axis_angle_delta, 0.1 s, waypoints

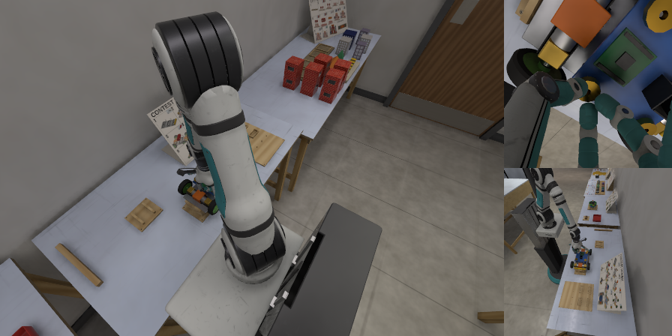R 366 -164 977, 0 0 -100, -26 -97 0, 13, tips 0 -14 147, 113 -37 129, 9 12 147, -8 12 147, -113 -37 129. Base. Camera -18 125 1735, 32 -49 -81, -83 -55 0

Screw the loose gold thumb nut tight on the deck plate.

position: 0.0 0.0 0.0; rotation: 0.00 0.00 1.00 26.0; gripper: 1.3; thumb: 0.0 0.0 0.0; index: 0.0 0.0 0.0; middle: -0.1 0.0 0.0; ring: 0.0 0.1 0.0; little: 0.0 0.0 0.0
base: 0.0 0.0 0.0
